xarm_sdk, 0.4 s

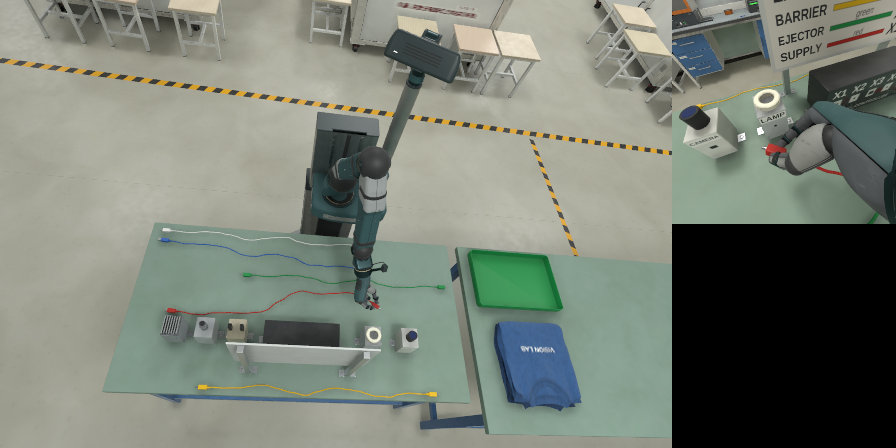R 481 157 929, 23 66 -72, 77 -57 -28, 2, tips 16 34 124, 16 59 126, 7 45 63. Base. Camera 927 -166 2248, -51 11 -85, -2 99 14
arm.set_servo_cartesian([481.3, 156.7, 929.5, -158.5, -39.5, 39.2])
arm.set_gripper_position(19)
arm.move_thumb(16.1, 34.5, 124.1)
arm.move_index(15.7, 58.5, 125.6)
arm.move_middle(6.7, 44.6, 63.0)
base.move(0.0, 0.0, 0.0)

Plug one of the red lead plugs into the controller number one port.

arm.set_servo_cartesian([485.8, 96.5, 940.4, -142.4, -34.2, 7.6])
arm.set_gripper_position(0)
arm.move_thumb(19.2, 66.7, 109.1)
arm.move_index(22.0, 26.3, 108.9)
arm.move_middle(6.7, 45.4, 63.1)
